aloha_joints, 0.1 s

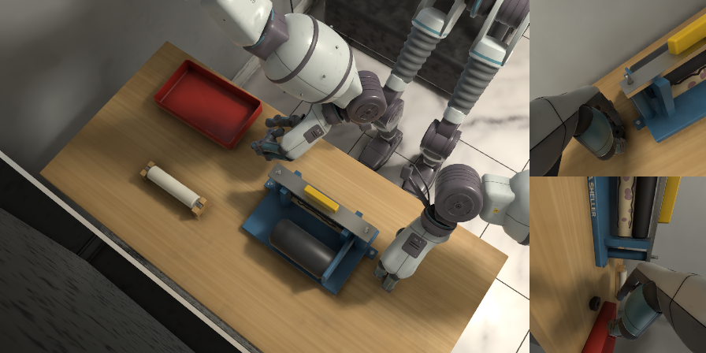R joints 134 16 -143 133 -133 109 -83, 545 -209 61, 11 -85 -52, 99 12 2, 28, tips 21 25 154, 22 92 155, 9 55 92. L joints 88 60 -80 128 33 -74 74, 623 188 21, 0 -1 -100, -100 1 0, 25, tips 21 -34 153, 30 -82 155, 6 -78 154. Torso joints 433. Base. Camera 948 181 1142, -27 -28 -92, -60 80 -7
[1.530, 1.040, -1.400, 2.239, 0.576, -1.284, 1.289, 0.21, 0.021, -0.034, 0.153, 0.030, -0.082, 0.155, 0.006, -0.078, 0.154, 2.331, 0.282, -2.495, 2.323, -2.326, 1.908, -1.447, 0.23, 0.021, 0.025, 0.154, 0.022, 0.092, 0.155, 0.009, 0.055, 0.092, 0.433, 0.000, 0.000, 0.000]

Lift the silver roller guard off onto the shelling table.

[1.544, 1.044, -1.386, 2.250, 0.599, -1.300, 1.280, 0.31, 0.021, -0.027, 0.153, 0.030, -0.088, 0.155, 0.006, -0.086, 0.154, 2.419, 0.414, -2.457, 2.380, -2.351, 1.780, -1.458, 0.23, 0.021, 0.025, 0.154, 0.022, 0.092, 0.155, 0.009, 0.054, 0.092, 0.433, 0.000, 0.000, 0.000]
